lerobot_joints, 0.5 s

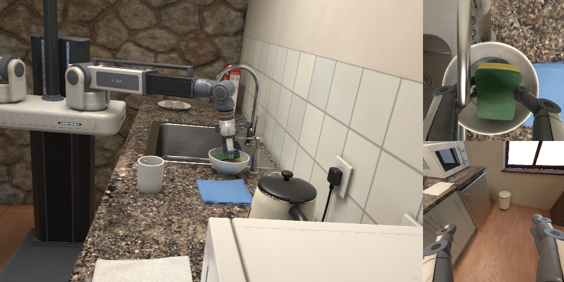R joints 14 96 4 44 -51 39, 653 -184 176, 79 36 -50, 40 -92 -3, 126, tips 0 -75 146, 12 74 147, -12 74 147. L joints 60 94 164 -6 -83 119, 341 729 61, 1 21 -98, 100 -1 1, 45, tips 0 35 146, 12 -27 147, -12 -27 147. Torso joints 656. Camera 1507 500 511, -94 13 -32, 9 99 11
{"right_j1.pos": 14.0, "right_j2.pos": 95.7, "right_j3.pos": 4.2, "right_j4.pos": 43.9, "right_j5.pos": -51.3, "right_j6.pos": 39.3, "right_grip.pos": 100, "right_thumb_x.pos": 0.0, "right_thumb_y.pos": -74.9, "right_thumb_z.pos": 145.6, "right_index_x.pos": 11.5, "right_index_y.pos": 73.6, "right_index_z.pos": 146.7, "right_middle_x.pos": -11.5, "right_middle_y.pos": 73.6, "right_middle_z.pos": 146.7, "left_j1.pos": 60.3, "left_j2.pos": 94.3, "left_j3.pos": 164.1, "left_j4.pos": -5.7, "left_j5.pos": -83.5, "left_j6.pos": 119.3, "left_grip.pos": 36, "left_thumb_x.pos": 0.0, "left_thumb_y.pos": 35.4, "left_thumb_z.pos": 145.8, "left_index_x.pos": 11.5, "left_index_y.pos": -27.1, "left_index_z.pos": 147.1, "left_middle_x.pos": -11.5, "left_middle_y.pos": -26.7, "left_middle_z.pos": 147.3, "t1.pos": 656.5}

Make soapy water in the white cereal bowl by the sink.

{"right_j1.pos": 14.0, "right_j2.pos": 95.7, "right_j3.pos": 4.2, "right_j4.pos": 43.9, "right_j5.pos": -51.3, "right_j6.pos": 39.3, "right_grip.pos": 100, "right_thumb_x.pos": 0.0, "right_thumb_y.pos": -74.9, "right_thumb_z.pos": 145.6, "right_index_x.pos": 11.5, "right_index_y.pos": 73.6, "right_index_z.pos": 146.8, "right_middle_x.pos": -11.5, "right_middle_y.pos": 73.6, "right_middle_z.pos": 146.8, "left_j1.pos": 60.3, "left_j2.pos": 95.9, "left_j3.pos": 162.5, "left_j4.pos": -5.7, "left_j5.pos": -85.0, "left_j6.pos": 119.2, "left_grip.pos": 57, "left_thumb_x.pos": 0.0, "left_thumb_y.pos": 45.0, "left_thumb_z.pos": 146.0, "left_index_x.pos": 11.5, "left_index_y.pos": -45.1, "left_index_z.pos": 146.5, "left_middle_x.pos": -11.5, "left_middle_y.pos": -44.9, "left_middle_z.pos": 146.7, "t1.pos": 656.5}
